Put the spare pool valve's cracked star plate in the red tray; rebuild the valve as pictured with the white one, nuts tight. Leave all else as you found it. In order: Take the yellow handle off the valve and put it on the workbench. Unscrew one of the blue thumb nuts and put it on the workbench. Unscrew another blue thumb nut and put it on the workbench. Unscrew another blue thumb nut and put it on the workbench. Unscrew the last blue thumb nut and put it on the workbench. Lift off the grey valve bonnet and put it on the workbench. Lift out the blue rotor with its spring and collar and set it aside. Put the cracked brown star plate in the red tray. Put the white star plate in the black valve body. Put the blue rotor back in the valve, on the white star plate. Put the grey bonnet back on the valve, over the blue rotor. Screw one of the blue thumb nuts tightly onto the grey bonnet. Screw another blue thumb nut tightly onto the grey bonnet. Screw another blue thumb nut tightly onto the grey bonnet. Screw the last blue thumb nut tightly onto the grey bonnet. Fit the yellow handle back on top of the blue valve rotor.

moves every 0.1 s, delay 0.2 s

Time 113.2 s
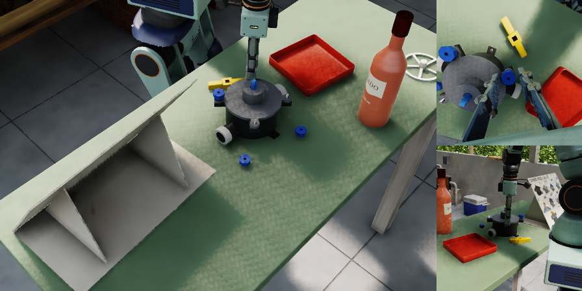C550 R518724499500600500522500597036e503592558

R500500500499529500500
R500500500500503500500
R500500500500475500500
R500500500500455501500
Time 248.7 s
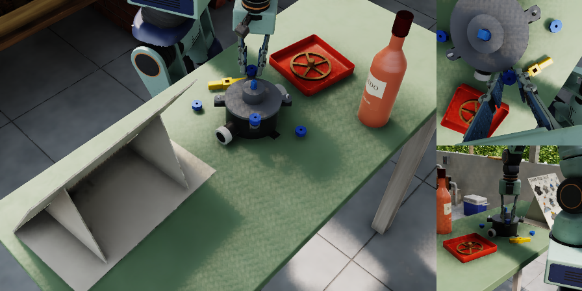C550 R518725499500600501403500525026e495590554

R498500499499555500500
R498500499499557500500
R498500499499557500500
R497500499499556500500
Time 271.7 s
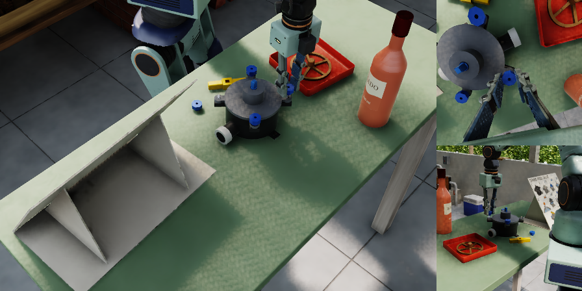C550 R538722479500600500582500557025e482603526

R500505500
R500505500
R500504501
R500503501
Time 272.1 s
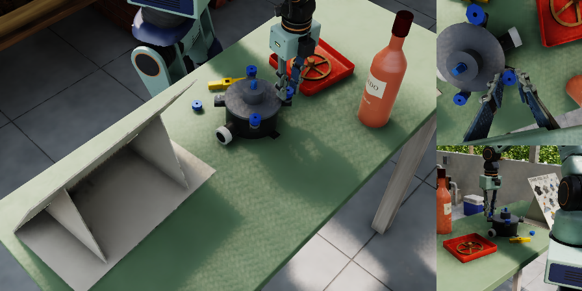C550 R538724479500600500582500557025e482604525

hold
hold
R501502501500522500500
R501501501500544500500
R501501501500554500500
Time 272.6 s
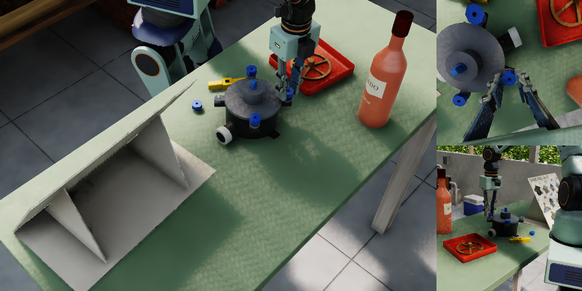C550 R538724479500600500582500557025e482605524

R502501500500555500500
R502501500500555500500
R502501500500555499500
R502501499500555499500
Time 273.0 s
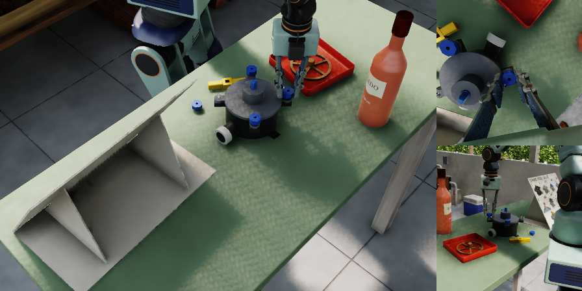C550 R539724479500600500599500489025e488602528

R502501499500555499500
R502501499500555499500
R502501498500555499500
R501501498499555499500
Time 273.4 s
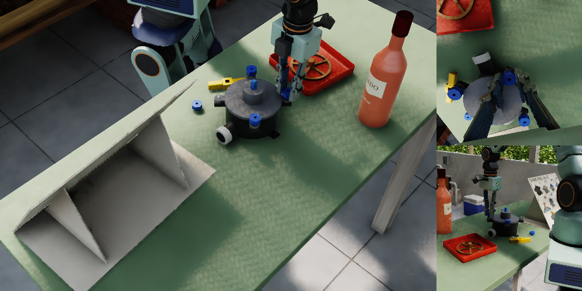C550 R539724479499600500561500421025e494601532

R501500498499554499500
R501500497499554498500
R500500497499554499500
R500500497498554499500
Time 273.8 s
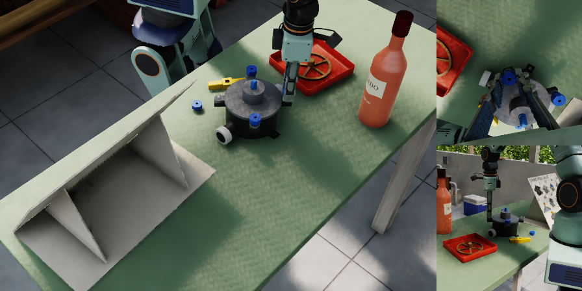C550 R539724479499600501485501401025e500601535

R499500497498555499500
R499500497498555499500e508499507
R498500497498554499500
R498500497498555499500
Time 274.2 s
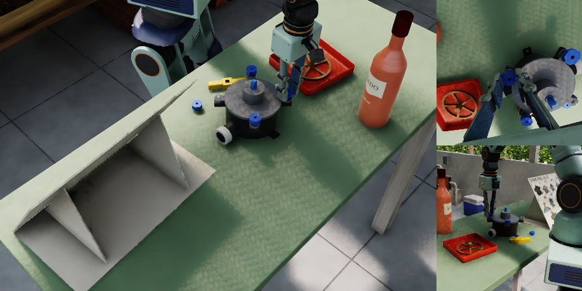C550 R539724479499600502418500443025e505601538

R498500497498554500500
R497500498498555500500
R497500498497554500500
R497500498498555501500
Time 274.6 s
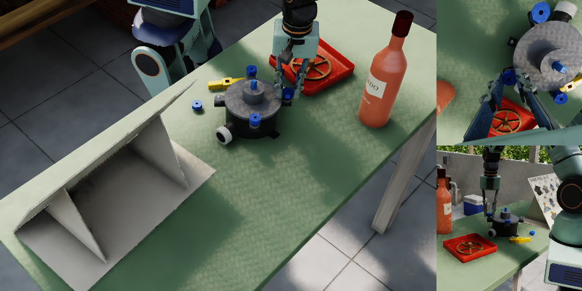C550 R539724479500600502402500520025e509601540

R497500499498554501500
R497500499498554501500
R497500499498555501500
R497500500498555501500
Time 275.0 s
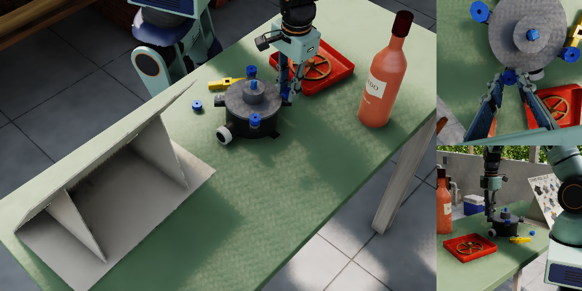C550 R539724479501600501446499584025e515602544

R497500500498551501511
R498500499499529501500
R499499499499502502500
R499499498499474502500
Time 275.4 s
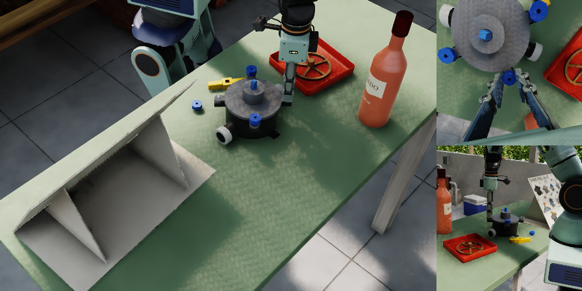C550 R539724479501600501522499598026e521604548

R499499499499453501500
R500499500500445500500
R500500500500444501500
R500500500500444501500
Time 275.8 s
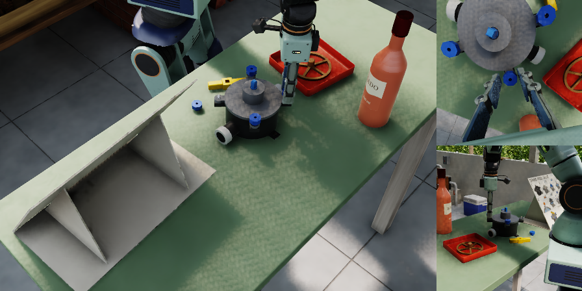C550 R539724478500600500492500600036e519603547

R500500500500444500500
R500500500501443500500
R500500500501443501500
R501500500500445501500
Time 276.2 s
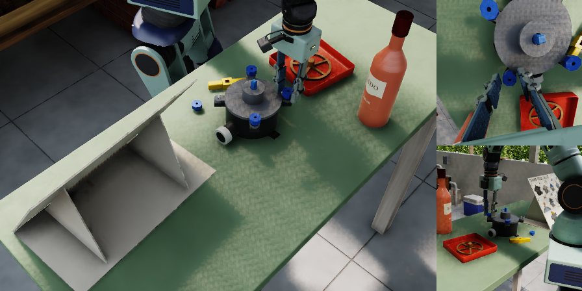C550 R539724479500600499421500562036e513601544

R501500500500445500500
R500500500500445500500
R500500499500445500500
R500500500500443501500
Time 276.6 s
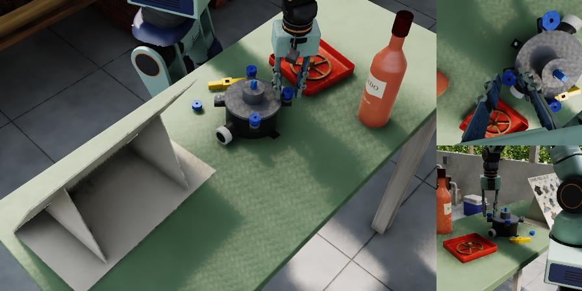C550 R539724479500600500402500482036e507601540

R500500500500443501500
R500500500500444501500
R500500500501444500500
R500500500501444500500e484502490
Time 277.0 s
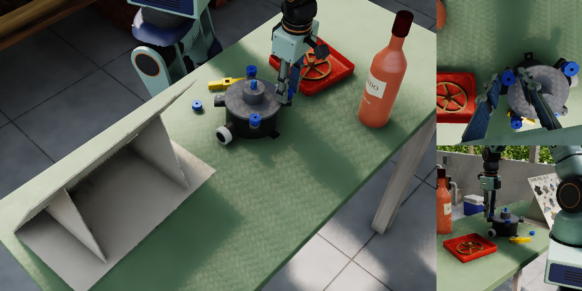C550 R539724478500600499447499415036e502600537

R500500500500444500500
R500500501500445501500
R500500501500445501500
R500500500500444500500
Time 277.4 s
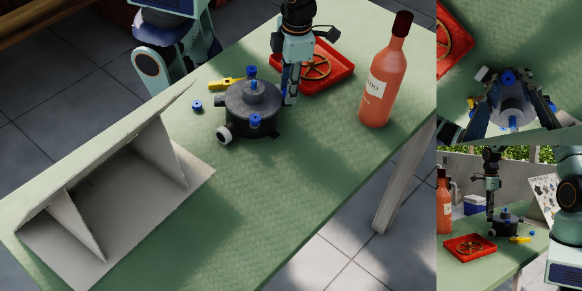C550 R539724478500600500528500404036e496601533

R500501500500445500500
R500501500500445500500
R501500500500445500500
R500500500500444500500
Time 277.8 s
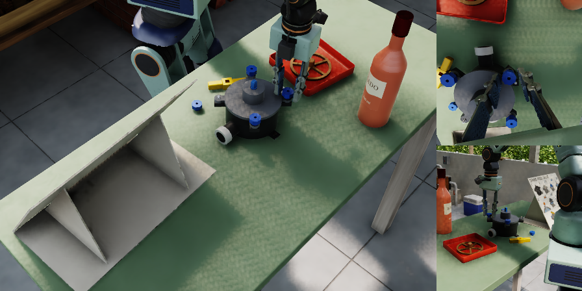C550 R538724479500600500590500456036e490602530

R500500500500449500500
R500500500500467500500
hold
R500500500500498500500
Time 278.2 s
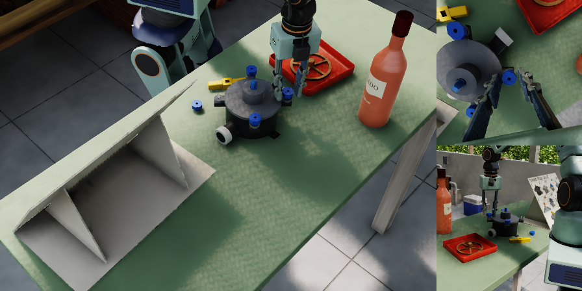C550 R539724479500600500594500535036e485604526

hold
hold
R500500500500504500483
R500500500500511500500
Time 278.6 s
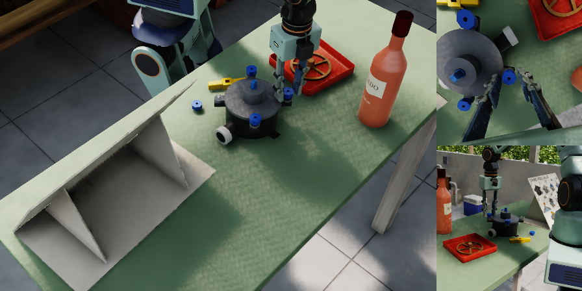C550 R539724478500600500589500545036e484604525

R500500500500529500500
R500500500500546500500
R500500500500554500500
R500500500500555500492
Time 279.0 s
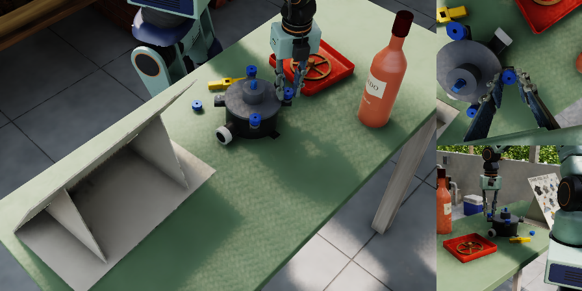C550 R539724478500600500599500516026e485604526

R500500500500556500500
R500500500500556499500
R501500500500556499500e510497506
R501500500500555499500
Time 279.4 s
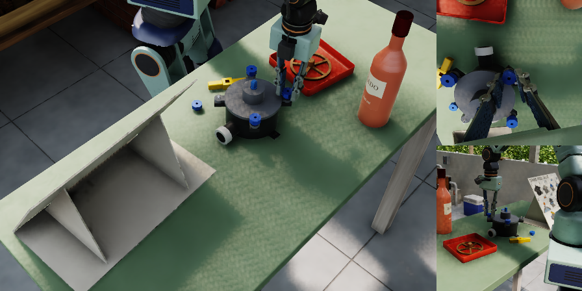C550 R538724479500600500578500438026e492602530

R501500499499556499500
R501500499499556499500
R501500499499556499500
R501500499499556499500
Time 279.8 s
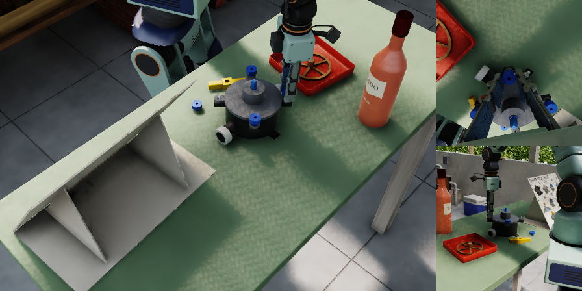C550 R538724479500600500507500400026e497601533

R500500499499556499500
R500500498499557499500
R500500498499556500500
R500500498499555500500
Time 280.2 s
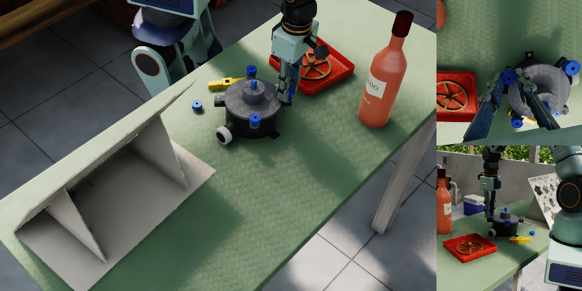C550 R539724479500600501430500428026e502600537

R500500498499555500500
R499500498499556500500
R499500498499556500500
R499500498499556500500
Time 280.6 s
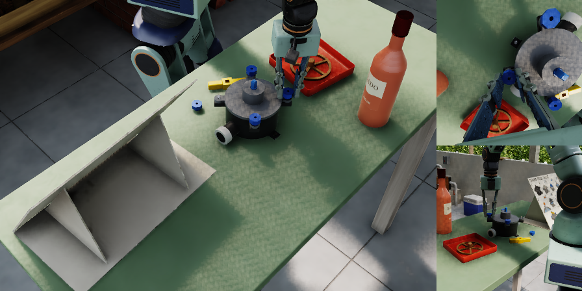C550 R539724479500600501400500504026e508601540

R498500498498556500500
R498500498498556500500e510502507
R498500498498555500500
R498500498498555500500
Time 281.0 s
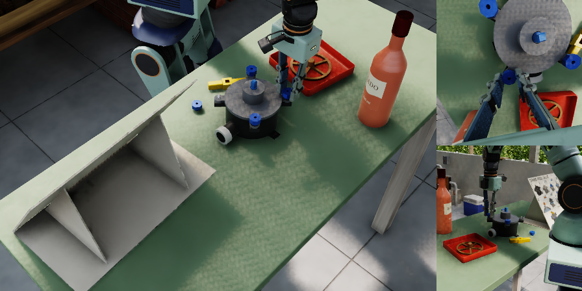C550 R539724479500600501436499577026e514602544

R497500498498557500500
R497500499498552500510
R497500499498529501500
R497500499498503501500
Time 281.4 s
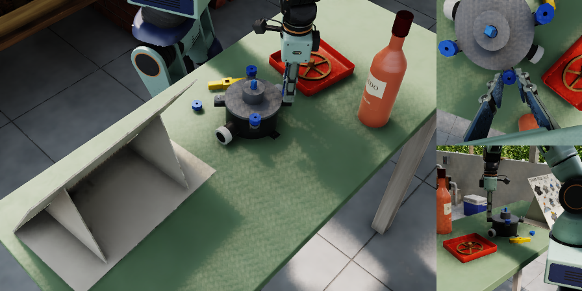C550 R539725479501600501512499599026e519604546

R497499499499474501500
R498498499500453501500
R500500500500444501500
R500501500500443500500
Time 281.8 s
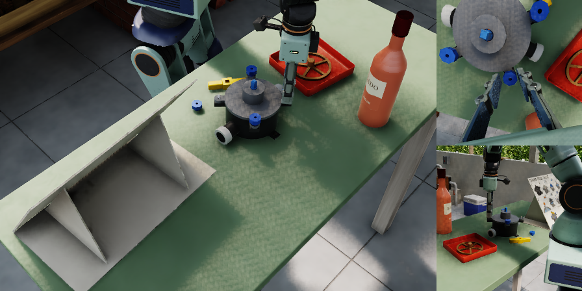C550 R539724478500600500504500600036e520604547

R499501501500444500500
R500500500500444501500
R501500500500445501500
R501500500501443501500
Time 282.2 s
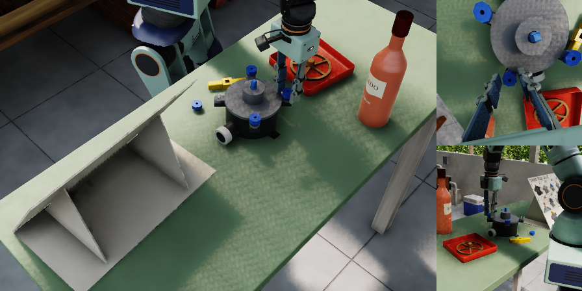C550 R538725478500600500428501569036e514602544

R499500500501444501500
R500500500500445500500
R500500500500444500500
R500500500500444500500
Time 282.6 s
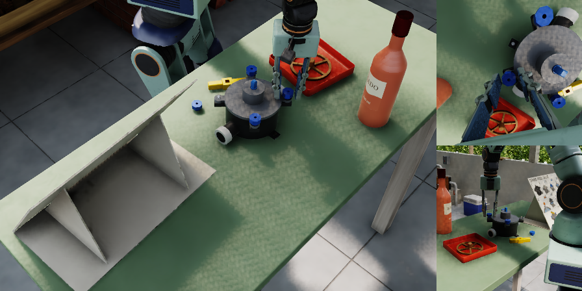C550 R539724478500600500400500493036e508601541

R500500500500444501500
R500500500500444501500
R501500500501444501500
R500500500501444500500
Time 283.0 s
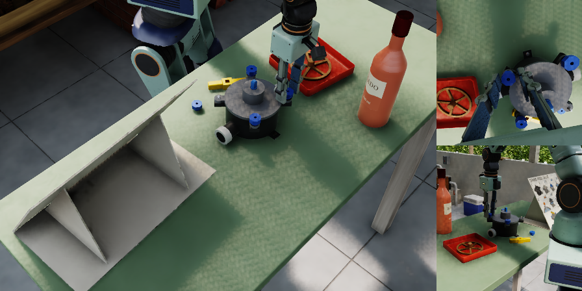C550 R539724479500600499439499421036e503600537

R500500500500444500500
R500500501500444500500
R501500501500444501500
R500500499500445501500
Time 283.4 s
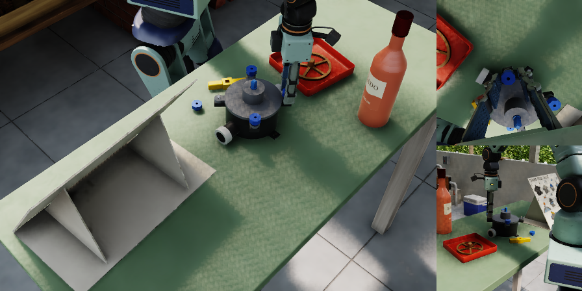C550 R539724479500600500518500402036e497601534

R500500500500445500500
R500501500500445500500
R500501500500444500500
R500500500500445500500
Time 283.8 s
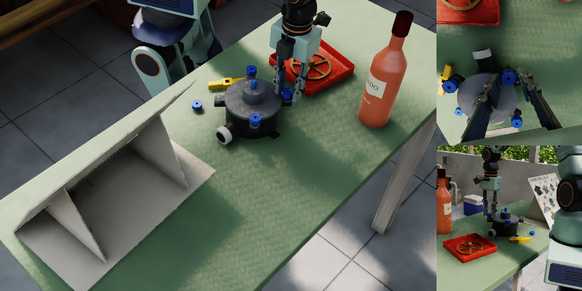C550 R539724479500600500585500447036e492602531

R500500500500444500500
R500500500500448501500
R500500500500468500500
R500500500500488500500
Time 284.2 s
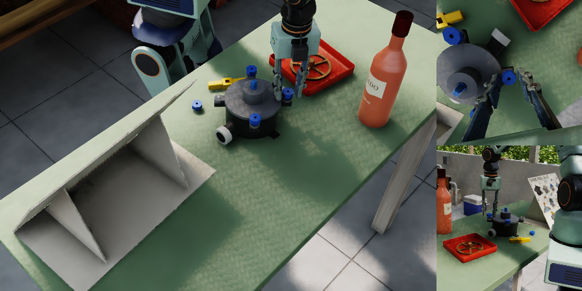C550 R539725479500600500596500526036e486603526

hold
hold
R500500500500504500484
R500500500500511500500
